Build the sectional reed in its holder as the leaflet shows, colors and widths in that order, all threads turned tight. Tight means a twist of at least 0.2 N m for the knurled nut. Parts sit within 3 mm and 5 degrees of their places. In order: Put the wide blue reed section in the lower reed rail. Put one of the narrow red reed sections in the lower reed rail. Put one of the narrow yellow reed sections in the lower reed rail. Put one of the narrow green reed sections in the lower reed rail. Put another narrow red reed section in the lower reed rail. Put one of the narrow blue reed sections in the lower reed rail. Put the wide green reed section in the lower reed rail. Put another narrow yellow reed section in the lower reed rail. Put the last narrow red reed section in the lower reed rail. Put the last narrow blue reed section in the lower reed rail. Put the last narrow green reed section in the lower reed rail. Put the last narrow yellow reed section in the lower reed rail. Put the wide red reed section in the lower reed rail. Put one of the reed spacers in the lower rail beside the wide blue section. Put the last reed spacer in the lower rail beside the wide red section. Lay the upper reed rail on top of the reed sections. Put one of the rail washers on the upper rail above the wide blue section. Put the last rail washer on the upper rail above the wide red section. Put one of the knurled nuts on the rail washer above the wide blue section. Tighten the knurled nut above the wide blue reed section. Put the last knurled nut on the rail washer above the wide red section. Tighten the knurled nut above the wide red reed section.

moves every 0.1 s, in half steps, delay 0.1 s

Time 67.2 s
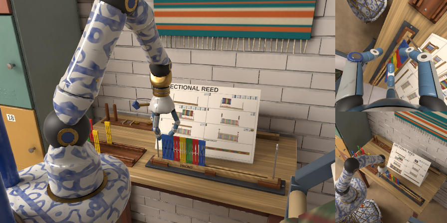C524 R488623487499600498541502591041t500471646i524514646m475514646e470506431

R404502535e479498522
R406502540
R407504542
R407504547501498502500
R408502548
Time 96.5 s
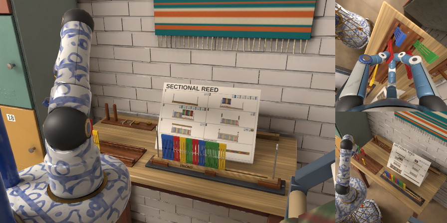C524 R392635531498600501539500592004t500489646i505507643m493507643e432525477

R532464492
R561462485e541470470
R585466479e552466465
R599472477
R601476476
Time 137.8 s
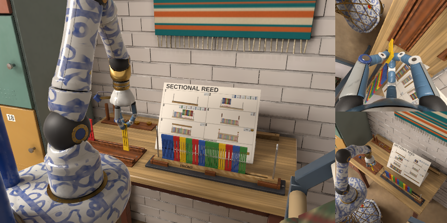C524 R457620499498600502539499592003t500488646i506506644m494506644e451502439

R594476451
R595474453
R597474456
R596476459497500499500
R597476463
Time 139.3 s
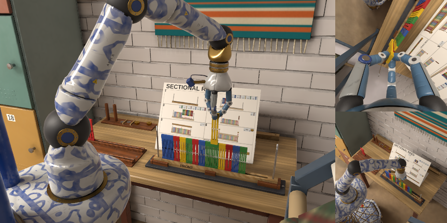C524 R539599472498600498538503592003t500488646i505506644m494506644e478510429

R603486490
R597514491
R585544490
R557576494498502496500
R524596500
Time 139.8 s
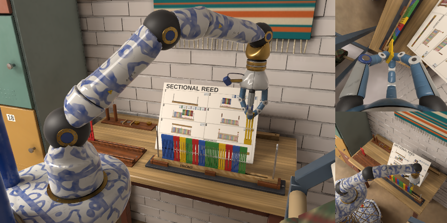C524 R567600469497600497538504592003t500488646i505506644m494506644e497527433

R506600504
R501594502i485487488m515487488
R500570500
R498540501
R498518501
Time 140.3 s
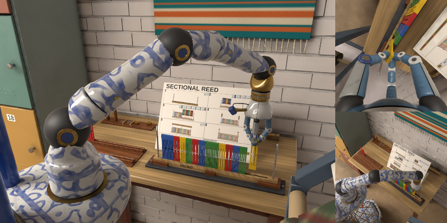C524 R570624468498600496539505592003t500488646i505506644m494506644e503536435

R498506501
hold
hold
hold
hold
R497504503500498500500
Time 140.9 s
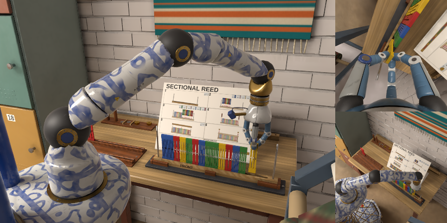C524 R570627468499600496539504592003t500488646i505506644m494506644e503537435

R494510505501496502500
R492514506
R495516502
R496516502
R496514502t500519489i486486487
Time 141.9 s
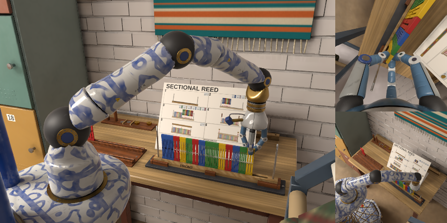C524 R568633470498600496537504593003t500488646i505506643m494506644e504538436

hold
Rt500510495i493493494m508493494
Rt500501500i499500500m501500500
Rt500499500i501500500m499500500
Rt500499500i501501500m499501500
Rt500498500i502501500m498500500
Rt500498500i502501500m498501500
Rt500491499i510504501m490504501
Rt500486500i515507502m484507502
Rt500489500i514506502
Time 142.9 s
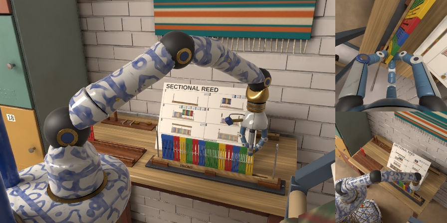C524 R568633470498600496537504593013t500482646i510508644m490508644e504538436

Ri510504502
Rm496502501
hold
hold
Rm499500500
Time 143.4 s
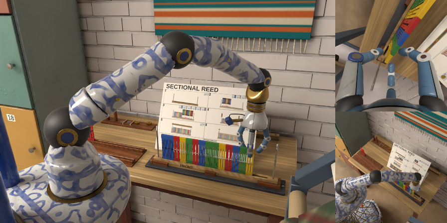C524 R568633470498600496537504593041t500471646i524514647m476514647e504538436

hold
hold
R500492500
R500478500
R492462506
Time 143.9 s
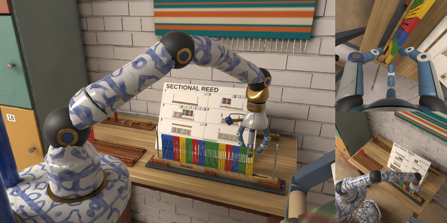C524 R568632470498600496537504593041t500471646i524514647m475515647e504538436

R478446514
R455452531
R430476549
R417494560500500500500
R412500562
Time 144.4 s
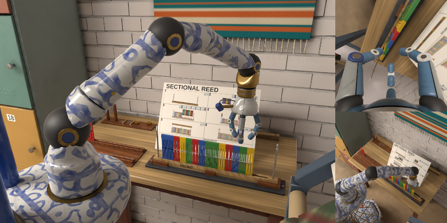C524 R558622477498600496537504593041t500471646i524514647m475515647e497529438

R412502562
R412502562
R412502562
R413502564e471486522
R414502563
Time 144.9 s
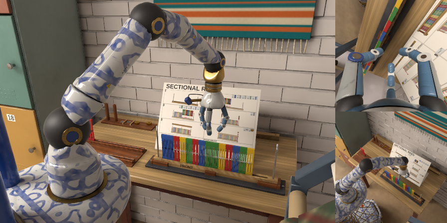C524 R534623494499600497537504593041t500471646i524514647m475515647e485521445

R414502561
R411502560
R410502558500500500500
R409502557
R407502556
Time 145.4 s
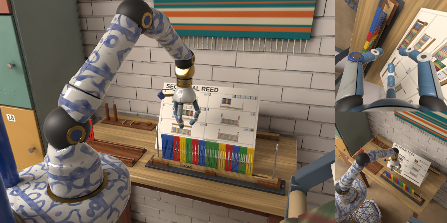C524 R509624511498600496537504593041t500471646i524514647m475515647e476518453

R408502553
R406502549
R404502546
R403502544
R401502543503500501500
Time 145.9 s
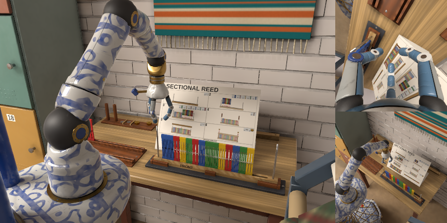C524 R483624525498600497537504593041t500471646i524514647m475515647e466518461

R400502541
R400500537
R399500535502500499500
R399502533
R397502529503500501500
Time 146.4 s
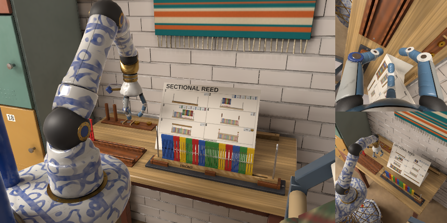C524 R455625536499600498538503593041t500471646i524514647m475515647e454520469

R397502529
R396502527
R396502527503502501500
R396502527
R402502527502500499500
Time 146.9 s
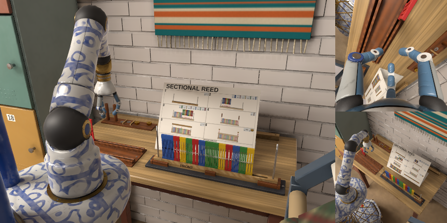C524 R426625544498600499538502592041t500471646i524514647m475515647e441524475

R406502525
R427508518503500501500
R459516512
R485514505
hold
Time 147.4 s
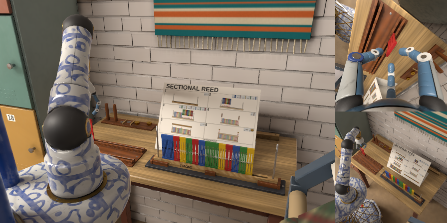C524 R404628550498600500538501592041t500471646i524514647m475515647e430530481

R502502499
R502500499
hold
R500502500t500505500i496497500m504497500
R501510502
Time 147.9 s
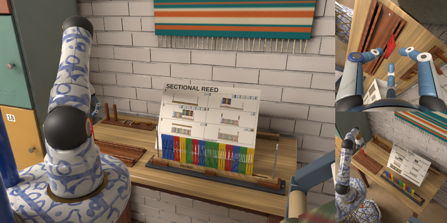C524 R404628550498600500538500592041t500471646i524514647m475515647e430530481

R503520501i495497500m504498500
R503526501t500505500i495497500m504498500e506512508
R500526500502500499500i495497500m504498500e504512509
R500522500t500505500i495497500m504498500
R500514500t500505500i495497500m504498500
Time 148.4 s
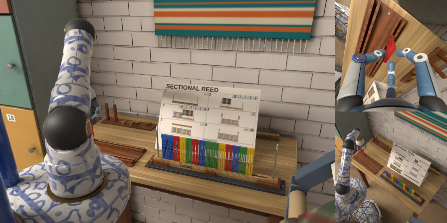C524 R404634551498600501539500592027t500479646i518510647m481511647e430533483

Rt500505500i495497500m504498500
Rt500505500i495497500m504497500
Rt500505500i495497500m504497500
Rt500502500i495497500m505497500
Rt500499500i499499499m505497500
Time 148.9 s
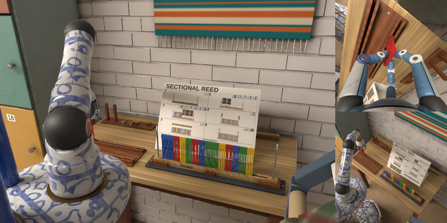C524 R404636551499600501538500592014t500485647i512507647m486508647e430534484

Rm505497500
Ri501500499m506497500
Rm506497499
Rt500502500i499499500
Rt500509496i490494495m510494493
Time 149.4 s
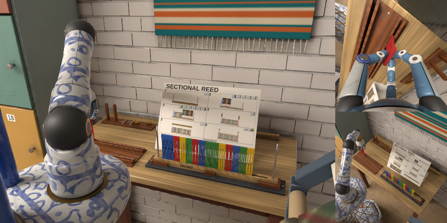C524 R404636551498600501538500592010t500484647i511507647m492506648e430534484

Rt500516492i482489488m517489487
Rt500521488i478487483m521485482
Ri480488485
Ri481488486m519486484
R500492500
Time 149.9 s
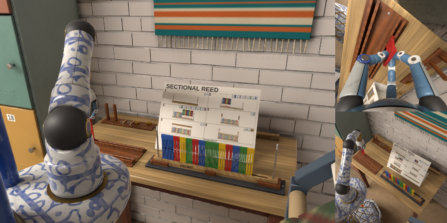C524 R404636551498600501538500592003t500486646i507505645m496504645e430534484

R500478500m519485484
R516466491
R543460478
R568460465
R584466458
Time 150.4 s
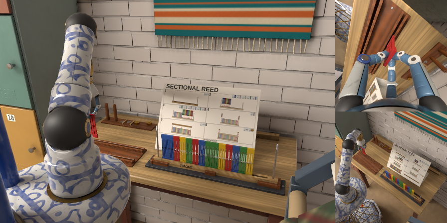C524 R410628548498600501538499592003t500486646i507504645m496504645e433528480

R591472454m518485485
R595472453
R595472453
R592472452
R592472452
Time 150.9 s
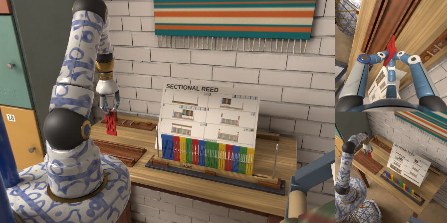C524 R436621535498600502538499592003t500486646i507504645m496504645e445516467

R595472453t500520489i482487487m517484485
R593472453
R593472453
R593474453
R593474453498500501500
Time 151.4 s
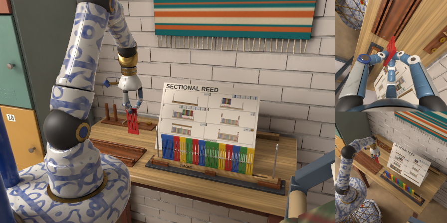C524 R462613522499600502538499592003t500486646i507504645m495504645e453508453

R593472453
R593472453
R593474453m516483485
R593472453
R592472452
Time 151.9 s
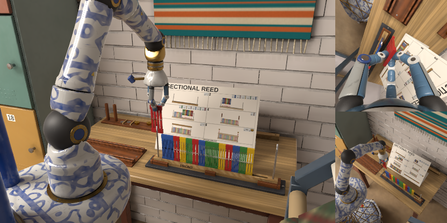C524 R488605509498600501538500592003t500486646i506504645m495504645e458505443

R593474453t500519489i480488485m521487483
R593474453
R593474453
R593474453
R595476453
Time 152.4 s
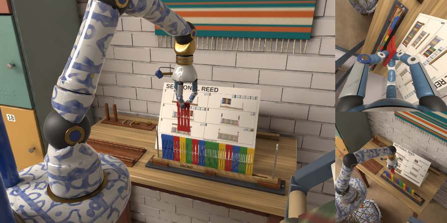C524 R514598495498600501538500592003t500486646i506504645m496504645e465505438

R596480454
R596482454
R596486454497500499500
R597490456
R597494456497500499500
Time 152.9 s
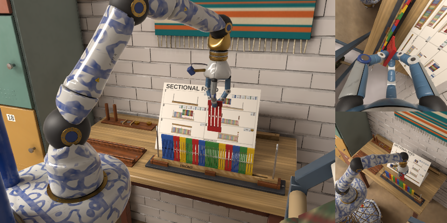C524 R540593483498600500538501592003t500486646i506504645m496504645e476511436

R598496455
R599500457497500499500
R599508457497500499500
R590526461497500499500
R578550464
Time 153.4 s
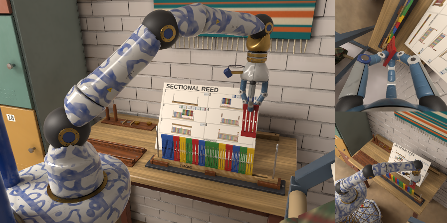C524 R568593470497600497538503592003t500486646i506504645m496504645e494526437

R557574476
R532594488499500498500
R514602496
R503600501
R498582501
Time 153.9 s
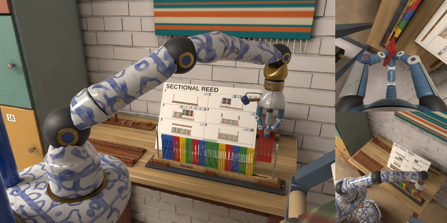C524 R579616466497600496538504592003t500486646i506504645m496504645e506542437

R498552501
R498528501
hold
R500500500
hold
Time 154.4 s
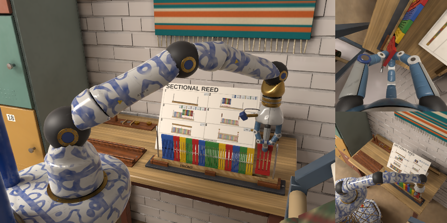C524 R579627466498600496538504592003t500486646i506504645m496504645e507545437

R500500500
R498502501
R493508503500502500500
R491512504
R495514502500502500500
R498514501
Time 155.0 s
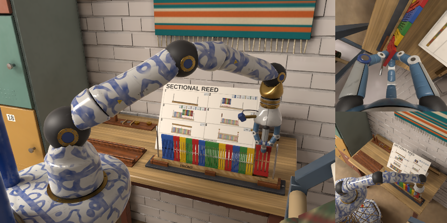C524 R578629466498600496539504592003t500486646i506504645m496504645e507544438

R500514500
R500514500
R500512500
R500508500
R500504500
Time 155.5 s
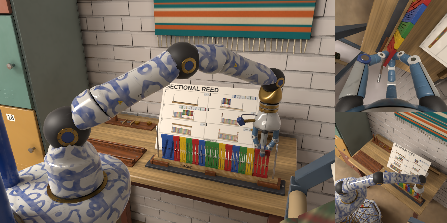C524 R577633466498600496539504592003t500486646i506504645m496504645e507546438

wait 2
Rt500510495i490494493m511492492
Rt500500501i499500500m501500500
Rt500499500i501500500m499500500
Rt500499500i501501500m499501500
Rt500499499i501501499m498501499
Rt500498499i502501499m498501499
Rt500491499i509505500m489506500
